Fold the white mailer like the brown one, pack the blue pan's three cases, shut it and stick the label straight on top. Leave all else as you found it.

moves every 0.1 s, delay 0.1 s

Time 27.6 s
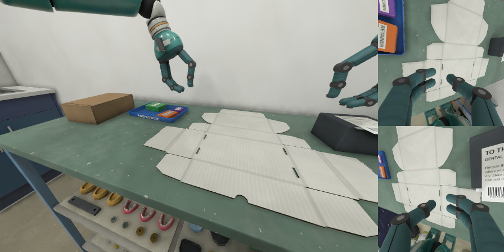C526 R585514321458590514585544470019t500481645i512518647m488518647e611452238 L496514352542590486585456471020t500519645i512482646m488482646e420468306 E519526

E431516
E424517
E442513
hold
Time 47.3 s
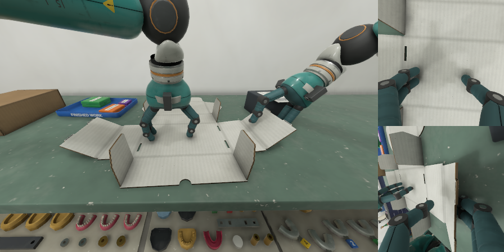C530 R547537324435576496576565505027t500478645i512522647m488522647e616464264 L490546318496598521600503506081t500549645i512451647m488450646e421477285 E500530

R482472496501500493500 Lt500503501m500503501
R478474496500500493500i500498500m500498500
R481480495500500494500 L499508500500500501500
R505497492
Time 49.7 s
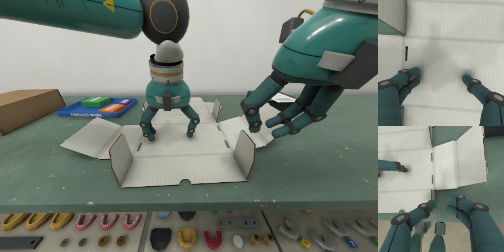C530 R530525296500592540600498504019t500481645i512517646m488518646e595434272 L489546318495598521600504506082t500550645i512451647m488451647e421477285 E500530

R487526500509502493500 Lt500504501
R495531500504501497500t500505500i500496500m500495500 Lt500504501
R499517501
Rt500505500i500495500m500495500
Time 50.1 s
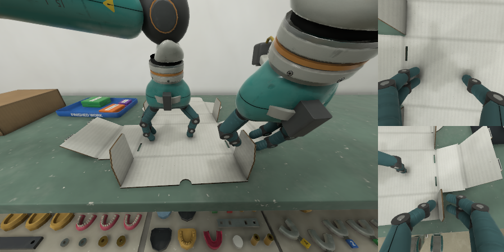C530 R527534296507588548600491502014t500484645i512516646m488515647e583440280 L489546318495598521600503506082t500550645i512451647m488451647e421477285 E500530

R501500501t500505500i500495500m500495500 Lm500504500
Rt500505500i500495500m500495500
Rt500505500i500495500m500495500
Rt500505500i500495500m500495500
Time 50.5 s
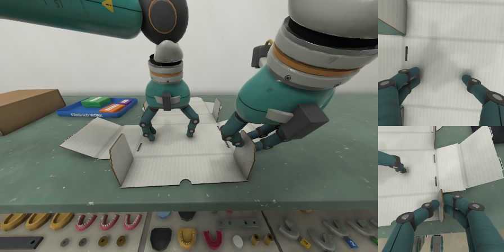C530 R527534296507588548600491502003t500490645i512510647m488510647e584440280 L489546318496598521600503506082t500550646i512451647m488451646e421477285 E500530

Rt500505500i500495500m500495500
R501499505494500499500t500502499i500498499m500498499
R500497512483500498500t500506496i500495497m500495497
R499495518475500498500t500511494i500491496m500492496
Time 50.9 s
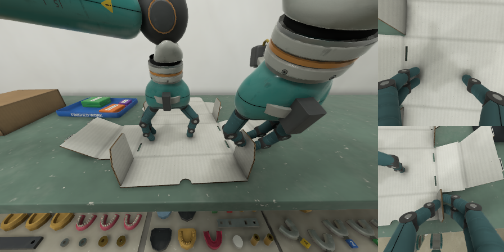C530 R527533297509592538599489503000t500491645i512509647m488508647e585438279 L489546319496598521600503506082t500550646i512451647m488451646e421477285 E500530

R498495521472501498500t500512494i500491496m500491496
R497496522472500499500 Lm500503501
R497498522473500499500m500491496 Lt500502500
R498500522473500499500 Lm500502501
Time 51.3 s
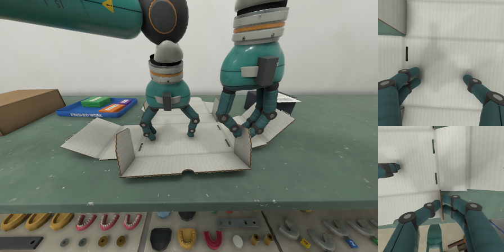C530 R526532304511599498599489506000t500492645i512507646m488508647e583442280 L489546319496598521600503506084t500553646i512451647m488453646e421477285 E500530

R497502521473500499500 Lt500500501
R497504519480500499500 Lt500499500m500500501
R497506518490500499500
R498508516 Lt500499500
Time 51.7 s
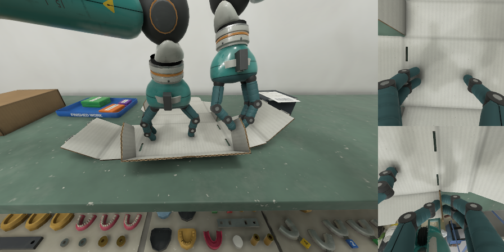C530 R525533311513595470599490509000t500492645i512507646m488508646e573452285 L490546319496598521600503506084t500553646i512451647m488453646e421477285 E500530

R499510515 Lt500498500m500499502
R499513515
R499516514501500500500 Lt500497500
R499518511 Lm500499501
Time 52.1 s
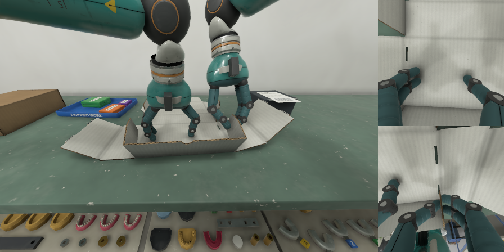C530 R525536317512594470599490510000t500493644i512508646m488508646e569457286 L490546319495598521600504506083t500552645i512451647m488452647e422477286 E500530

R499519509m500489496 Lt500497500
R499516506 Lm500499501
R500512503 Lt500496501
R500508501
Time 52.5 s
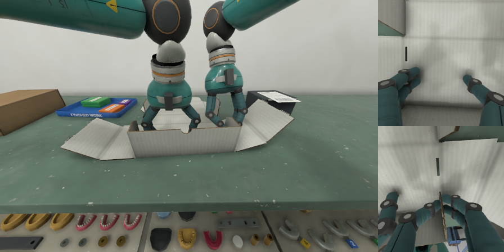C530 R525541320512595470599490510000t500493644i512508646m488509646e567460287 L490546319495598521600504506083t500552645i512451647m488452647e422477286 E500530

Lm500498501
Lm500499500
Lt500496500
hold
Lm500499500
Lt500496500
hold
Lt500495501m500499501
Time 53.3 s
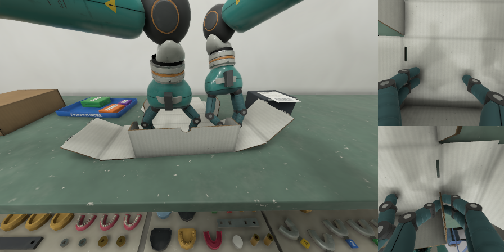C530 R525541320512595470599490510000t500493644i512508646m488509646e566461287 L490546319496598521600503506082t500551646i512451647m488451646e422477285 E500530

Rt500505498i500495498m500494498
Rt500501500i500499500m500499500
Rt500498500i500502500m500501500
Rt500497500i500503500m500503500 Lt500495500
Rt500496500i500504500m500503500
Rt500491500i500508500m500508500
Rt500492501m500506500
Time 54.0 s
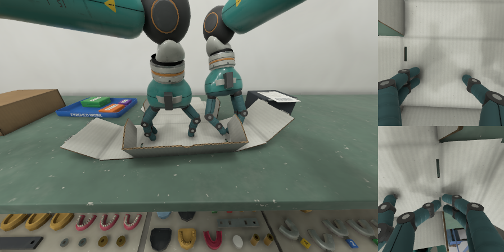C530 R525542319513595470599490510005t500490644i512512647m488512647e567461287 L490546319496598521600503506082t500550646i512451647m488451647e422477285 E500530

Rt500493501
hold
Rm500501500
R499498506505499501500
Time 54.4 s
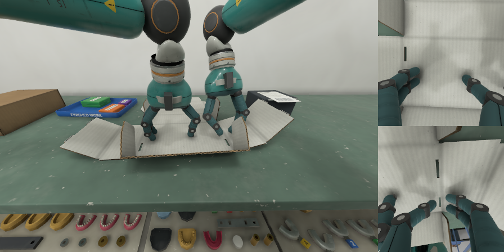C530 R525542319513595470599490510018t500482645i512517647m488517647e567461287 L490546319496598521600503506082t500550645i512451647m488450647e422477285 E500530

R499491517513499501500t500499500 Lm500500501
R499486526520499501500e509475496
R499485528522499502500 Lm500501501
R499488531520499502500
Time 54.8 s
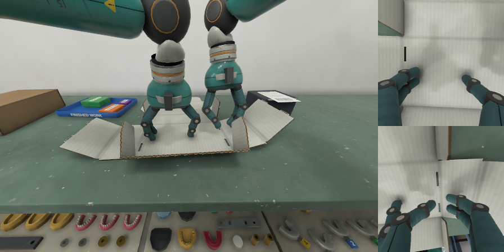C530 R524538328511599491599489509020t500481645i512518647m488518647e570452286 L490546319496598521600503506082t500550645i512451647m488450647e422477285 E500530

R498491537515499501500
R498494542510499501500
R497497544506499501500 Lt500497500
R497500534503500500500t500504500i500495500m500495500 Lm500502500
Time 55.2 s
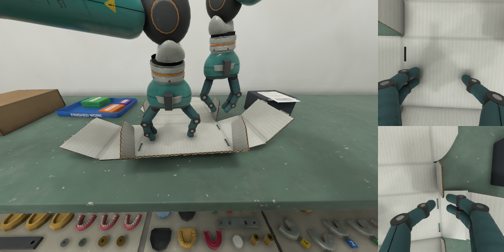C530 R524534344509599512599490508020t500481645i512518647m488518647e566454286 L490546319495598521600503506082t500549645i512451647m488450647e422477285 E500530

R498500516
Rt500504500i500495500m500495500
Rt500504500i500495500m500494500
Rt500504500i500495500m500495500 Lm500502501
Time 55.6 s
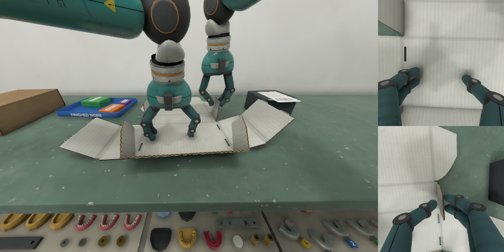C530 R523533351509599513599489508011t500485645i512513647m488513647e563456287 L490546319496598521600503506082t500550645i512451647m488450646e421477285 E500530

Rt500504500i500495500m500494500 Lt500497501
Rt500504500i500495500m500494500
Rt500504500i500495500m500495500
Rt500504501i500496500 Lm500503501
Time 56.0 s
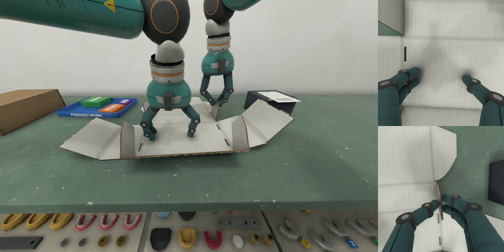C530 R523533351509599513599489508001t500489645i512508647m488507647e563456287 L490546319496598521600503506082t500550645i512451647m488450646e421477285 E500530

Rt500504498i500497498m500496498
Rt500508495i500494496m500493496
R500502501t500512493i500490495m500489495
R500500499505500500500i500491496m500490495
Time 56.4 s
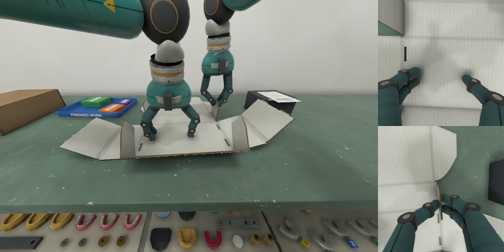C530 R523534351509599513599489508000t500491645i512506646m488506647e563456287 L490546319496598521600503506082t500550646i512451647m488451646e421477285 E500530

R500498493513500501500
R501496488519500502500i500491496
R502497484523500502500 Lm500503501
R501498482523500502500
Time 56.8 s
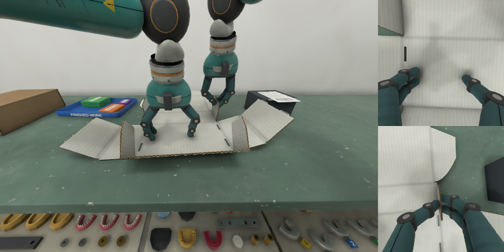C530 R524532347508592538599489505000t500491645i512506646m488505646e572446284 L490546319496598521600503506082t500550646i512451647m488450647e421477285 E500530

R500499481515500502500e509481493
R500500482506500502500e505489495
R500502483 Lm500503501
R500503483
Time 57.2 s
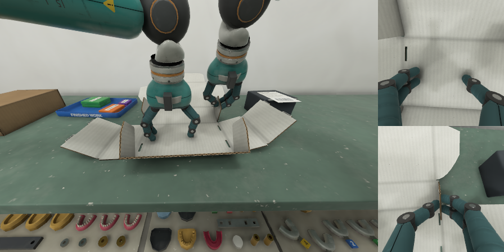C530 R524532340506586551600491504000t500490645i512506646m488505646e576440281 L490546318496598521600503505081t500550646i512451647m488451647e421477285 E500530

R500506484
R500508484
R501511484497500499500
R502514486495500499500
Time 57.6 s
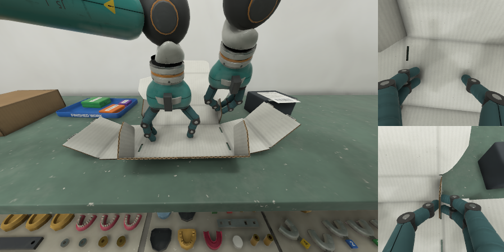C530 R524533334506586552600491503000t500491645i512506646m488505646e577440281 L490546318496598521600503506080t500549646i512451647m488452647e422477285 E500530

R502517487494500499500 Lt500499500
R501520488494500499500
R501522490494499499500
R502521494495500499500
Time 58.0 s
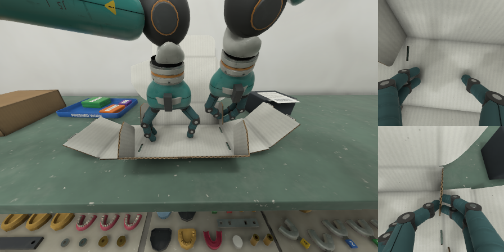C530 R524538329506589546600491504000t500492644i512508646m488505646e577442282 L490546319495598521600503506081t500549645i512451647m488452647e422477285 E500530

R502517498496500499500 Lm500501500
Lt500499500
R501508503
Lt500500501
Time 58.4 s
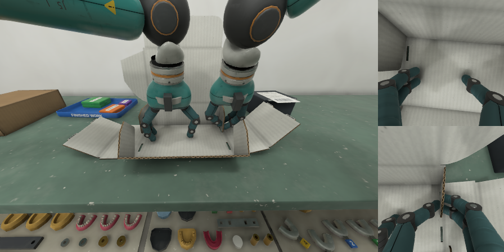C530 R524541327506590544600491504000t500492644i512508646m488505646e577444282 L490546319496598521600503506081t500549645i512451647m488452646e422477285 E500530

hold
Rt500510496i500488495
Lm500500501
hold
hold
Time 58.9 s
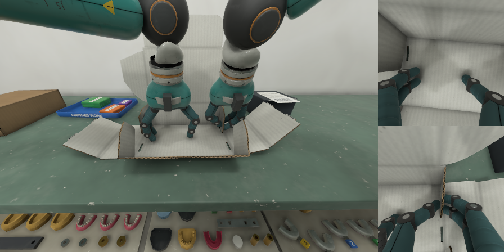C530 R524541327506590544600491504000t500492644i512508646m488505646e577444283 L490546319496598521600503506081t500549646i512451647m488452646e421477285 E500530

R502507503501500499500t500515493i500484493m500487494 L498487500
R502508503503500499500t500517491i500482492m500485493 L497465499t500496500i500504500m500505501
R501507502504500499500t500518491 L494447498t500489500i500512500m500512500
R501506500504500500500m500484492e496502502 L490449494498500499500i500512500
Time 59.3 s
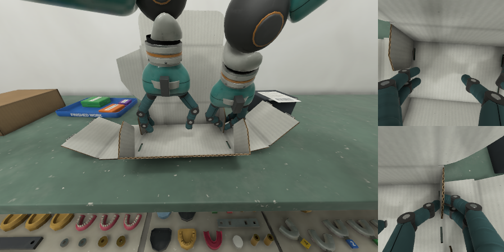C530 R524542327506588548599491504000t500492644i512507646m488505646e577444282 L488533318495598521600504506073t500546646i512455647m488456647e419470285 E500530

R501507499505500500500 L486464495493494493500t500492500i500512500m500511500
R500508499504500499500 L484482498489486486500t500492500i500512500m500512500
R500506500502500499500 L485493500487481482500t500489500i500512500m500512500
L486499500486480480500t500488500i500512500m500513500
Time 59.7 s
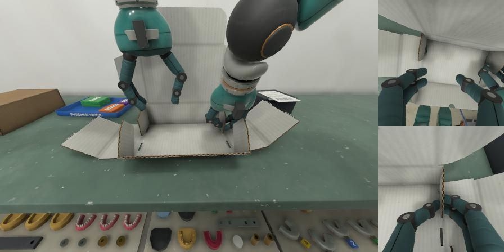C530 R525542327506584554599491503000t500492644i512507646m488505646e576444283 L483522316510599508597488523048t500535646i512469647m488470647e408467281 E500530

L487501501486480479500t500487500i500512500m500512500
L487502501486480480500i500505500m500506500
L486503501486480480500t500493500i500506500m500505500e472514480
L486502500486480480500t500495498i500504499m500505499
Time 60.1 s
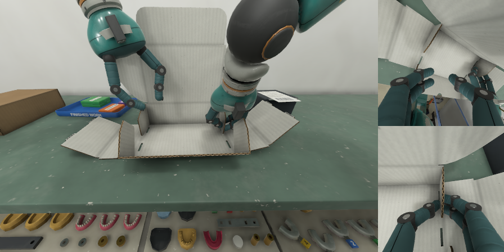C530 R525542327506584554600491503000t500492644i512507646m488505646e576444283 L478522316539592496578470555026t500522646i512479647m488480647e395474274 E500530

L486502500486480480500t500488495i500510497m500511496
L487503499486480480500t500498500i500502500m500501500
L487502499486480480500t500501501
L487502499486480480500
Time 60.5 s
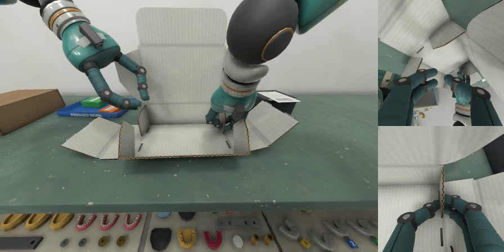C530 R525543327506584554600491503000t500492644i512507646m488505646e576444283 L473522315566575494546466582015t500517645i512484646m488484646e384481263 E500530

L489503500486480480500
L492503500484481481500i500499500m500499500
L498504503479484484500
L504505506476487486500
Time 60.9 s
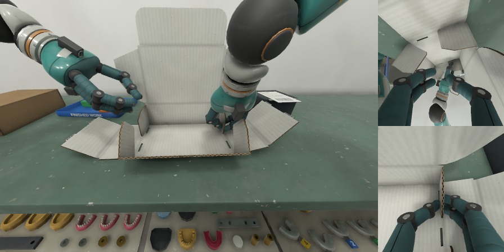C530 R525543327506584554600491503000t500492644i512507646m488505646e576445283 L470522316584554499513481597019t500519645i512482647m488482647e379488255 E500530

L507505507474488487500
L507505507473488487500
L507505507473489487500
L508505506474489487500
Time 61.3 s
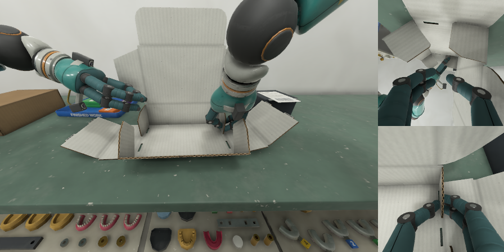C530 R525543327506584554600491503000t500492644i512507646m488505646e576445283 L473523319593536497496520598019t500519645i512482646m488482647e382495256 E500530

L508505506474488488500
L507505506475489489500
L504507504485493493500
L501510502495497497500
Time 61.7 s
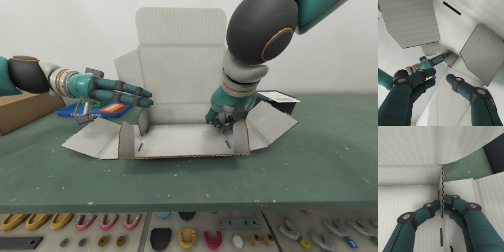C530 R525543327506584554600491503000t500492644i512507646m488505646e576445283 L476525321598521502487551585019t500519645i512482646m488482647e384501255 E500530

L500510500
L501509500
L500507500
hold
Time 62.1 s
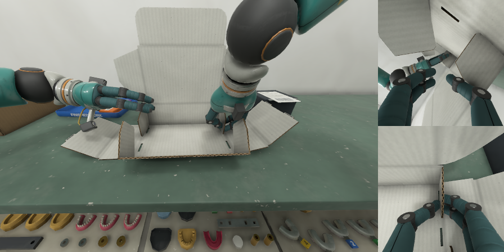C530 R525543327506584554600491503000t500492644i512507646m488505646e576445283 L476528321598520502487551585018t500518645i512482646m488482647e385503255 E500530

L500504500
hold
Lt500502501
Lt500503501
hold
Rt500517492m500483491 Lt500503501
Lt500504501
hold
Rt500513494i500487494m500487493
Rt500504498i500495498m500495498
Rt500499500i500501500m500501500 Lt500504500
Rt500498500i500502500m500502500
Rt500497500i500503500m500503500
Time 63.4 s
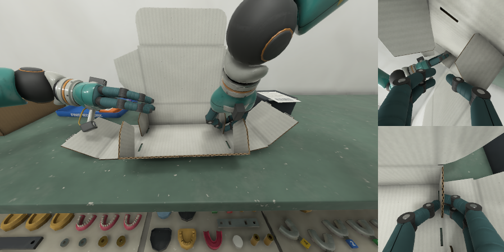C530 R525543327506584554600491503000t500491644i512509646m488507647e576445283 L476528321598521503487551585019t500518645i512482646m488482647e385503255 E500530

Rt500496500i500504500m500504500
Rt500490500i500508500m500512500
Rt500492501m500514500 Lt500504501
Rt500495501m500515500
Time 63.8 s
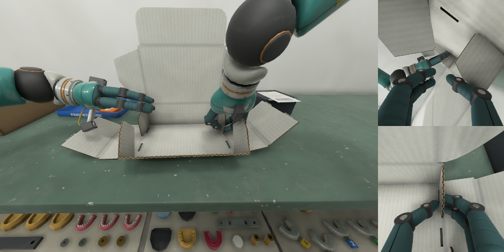C530 R525543327506585553599490504011t500484644i512514646m488511646e576445283 L476528321598521503487551585019t500519645i512482646m488482647e385503255 E500530

Rm500512501 Lt500504501
R500500499
R502490490498501500500 Lt500504501
R503479480496503500500m500503501
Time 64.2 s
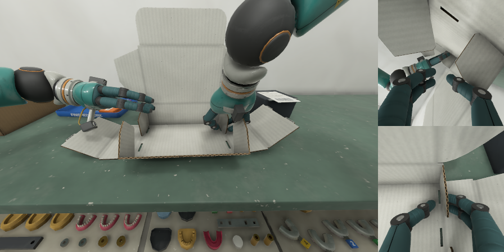C530 R525543326507585553599490503022t500481645i512517646m488523646e577444282 L476528321598521503487551585019t500519645i512482646m488482647e385503255 E500530

R503476473498503501500m500497500
R503481469502502501500m500494500 Lt500504501
R504488466506501500500m500494500
R503493466509501500500e497496499
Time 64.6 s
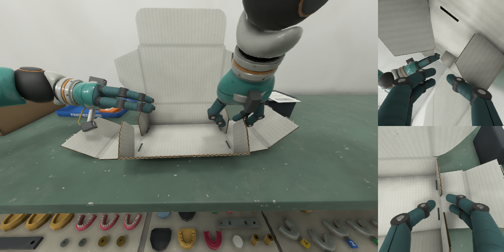C530 R526534314507585553600491500021t500481645i512517646m488521646e580437279 L476528321598521503487551585020t500519645i512482646m488482647e385503255 E500530

R501497479507500500500e495498501 Lt500504501
R500499493
Lt500503501
Rt500504500i500497500m500496500
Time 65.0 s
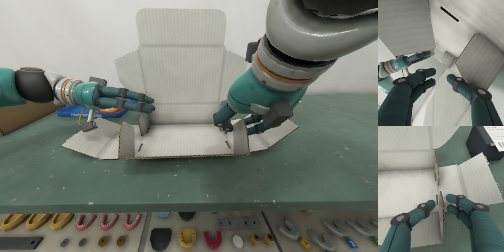C530 R527532306508580559600491499020t500481645i512517646m488518646e579437280 L476528321598521503487551585020t500520646i512482646m488482647e385503255 E500530

Rt500505500i500496500m500495500
Rt500505500i500496500 Lt500503501
Rt500505500i500496500m500495500
Rt500505500i500496500m500495500
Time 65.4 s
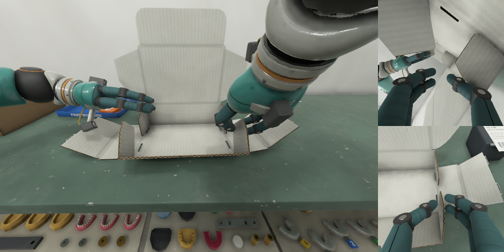C530 R527532306508580559600491499011t500486645i512514646m488514646e579437280 L476528321598521503487551585020t500520646i512482646m488482647e385503255 E500530

Rt500505500i500496500m500495500
Rt500505500i500496500m500495500 Lt500502500
Rt500505500i500496500m500495500
R500501501499500500500t500501500i500498500m500495500
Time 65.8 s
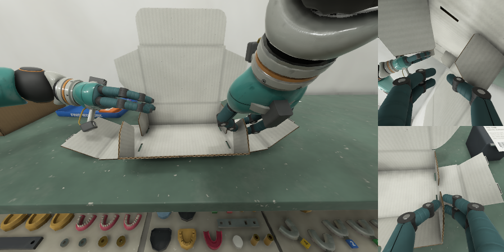C530 R527532306508580559600491499001t500491646i512510647m488509647e579437280 L476528321598521503487551585020t500519646i512482646m488482647e385503255 E500530

R499502506493500500500t500503499i500498499m500498499
R499504512487500499500t500507496i500494497m500495497
R499505515484500499500t500512494i500491496m500492496
R498506515484500499500t500512494i500491496m500491496
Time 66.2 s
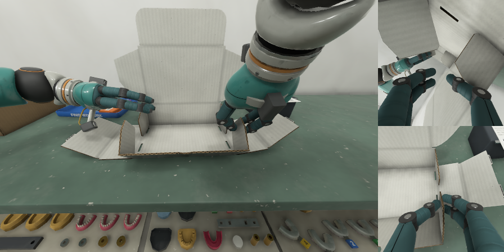C530 R527533309509587549600490500000t500492645i512509646m488508646e580435279 L476528321598521503487551585019t500519646i512482646m488482647e385503255 E500530

R498507515484500500500t500512494i500491496
R498509514484500500500m500491496
R498511513485500499500
R498513512485500499500t500511495
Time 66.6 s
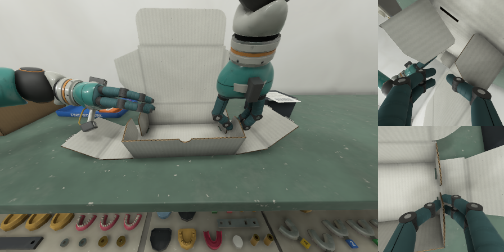C530 R526536314509596526599490503000t500493645i512509646m488508646e579439280 L476528321598521503487551585020t500519646i512482646m488482647e385503255 E500530

R498514510485500499500
R499514508487500499500
R500511505492500499500
R501508502496500500500e496505503
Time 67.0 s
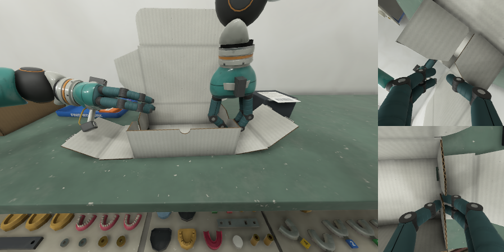C530 R525541318510599506599490505000t500494644i512509646m488509646e576446283 L476528321598521503487551585019t500519645i512482646m488482647e385503255 E500530

R501506501i500490496m500489496e497501501
Re498502501
hold
hold
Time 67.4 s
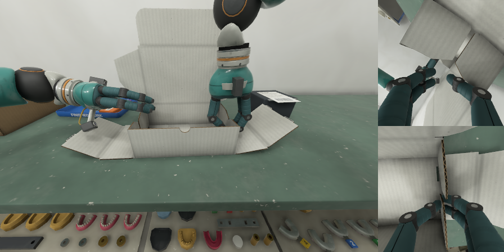C530 R525541318510599504599490505000t500494644i512509646m488509646e575446283 L476528322598521503487551585020t500519646i512482646m488482647e385503255 E500530

hold
L499507500506502500500
L499510499513503500500
L499511499517503500500
L499512499517503501500t500504501
